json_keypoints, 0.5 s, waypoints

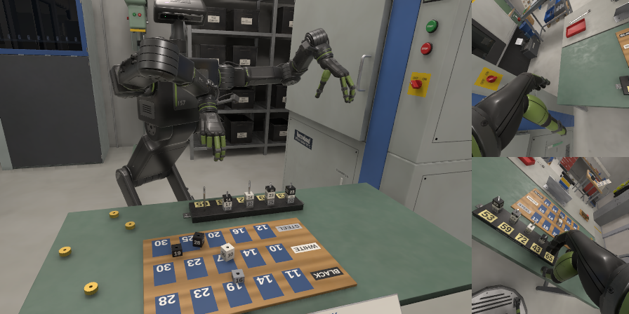R 323 -68 157, 1 0 -100, 88 -47 1, 35, tips 15 22 124, 24 71 125, 6 72 125, -10 40 66, -22 39 60. L 502 329 336, 0 0 -100, -100 0 0, 96, tips 15 12 123, 21 -106 124, 4 -106 125, -13 -107 122, -28 -104 102. Base. Camera 994 -674 480, -65 68 -34, 71 70 3
{"right": {"points": [321.4, -67.9, 277.1, 298.9, -55.2, 156.8, 347.1, -80.8, 157.4], "thumb": [14.9, 22.1, 123.9], "index": [23.6, 71.4, 125.1], "middle": [6.0, 71.8, 125.3], "ring": [-9.8, 39.9, 66.2], "little": [-21.5, 38.7, 59.7]}, "left": {"points": [502.1, 329.6, 455.6, 444.0, 329.3, 335.7, 560.0, 328.9, 335.6], "thumb": [15.1, 12.0, 123.1], "index": [21.1, -105.7, 124.2], "middle": [4.0, -106.2, 125.3], "ring": [-12.5, -106.9, 121.5], "little": [-28.1, -104.4, 102.2]}, "base": [0.0, 0.0, 0.000]}

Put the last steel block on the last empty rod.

{"right": {"points": [475.2, -174.7, 230.7, 453.2, -161.1, 110.3, 500.6, -188.8, 111.0], "thumb": [15.0, 21.8, 124.0], "index": [23.6, 71.8, 125.1], "middle": [6.0, 72.6, 125.3], "ring": [-9.8, 39.8, 66.2], "little": [-21.3, 38.7, 59.7]}, "left": {"points": [501.2, 330.4, 455.8, 443.3, 329.9, 335.8, 559.3, 329.6, 335.9]}, "base": [0.1, 0.0, 0.000]}
